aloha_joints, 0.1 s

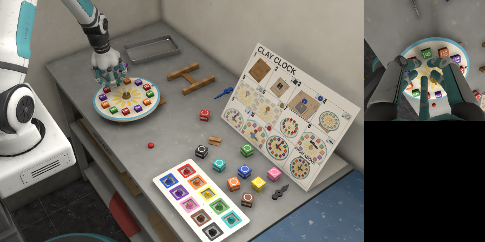R joints -39 37 111 -7 26 116, 470 317 874, 11 2 -99, 33 -94 2, 31, tips 0 -24 146, 22 -7 147, 14 19 146, -14 19 146, -23 -8 147. Torso joints 718. Base. Camera -1 -877 1838, 39 61 -69, 82 -57 -3
[-0.682, 0.637, 1.941, -0.120, 0.460, 2.017, 0.20, 0.000, -0.024, 0.146, 0.022, -0.007, 0.147, 0.014, 0.019, 0.146, -0.014, 0.019, 0.146, -0.023, -0.008, 0.147, 0.718, 0.000, 0.000, 0.000]

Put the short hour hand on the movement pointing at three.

[-0.586, 0.659, 1.869, -0.126, 0.504, 1.893, 0.20, 0.000, -0.023, 0.146, 0.022, -0.007, 0.147, 0.014, 0.019, 0.146, -0.014, 0.019, 0.146, -0.022, -0.007, 0.147, 0.718, 0.000, 0.000, 0.000]
